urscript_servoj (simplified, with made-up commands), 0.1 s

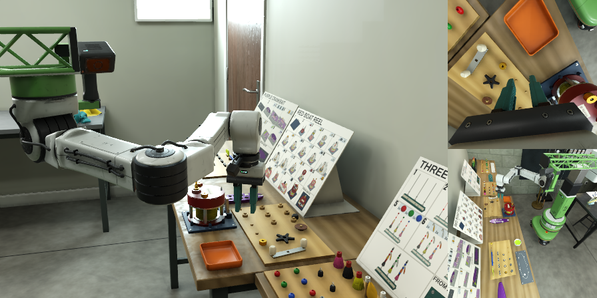R joints 64 86 -86 120 89 -95 1, 795 -102 103, -1 0 -100, -82 57 1, 30. Torso joints 320. Base. Camera 372 -1070 564, 34 90 -27, 94 -35 -1
servoj([1.1110, 1.5039, -1.5041, 2.0871, 1.5523, -1.6646, 0.0147])
rq_move(172)
set_torso([0.320])
set_base([0.000, 0.000, 0.0000])

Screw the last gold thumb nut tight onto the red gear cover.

servoj([1.1209, 1.4787, -1.5585, 1.9800, 1.4958, -1.6192, -0.4896])
set_torso([0.319])
set_base([0.000, 0.000, 0.0001])
